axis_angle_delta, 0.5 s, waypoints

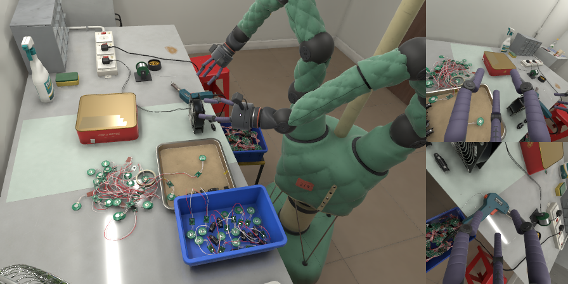R -16 -618 118, 47 -41 -78, 59 -51 63, 58. L 337 -423 253, 19 -97 -17, -62 -26 74, 54. Camera 985 -111 842, -65 -28 -71, -47 88 9

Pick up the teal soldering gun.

right position: 0.2 -0.2 -4.6; rotation: 0.81 0.55 -0.19 0.1
left position: 0.0 0.0 -3.8
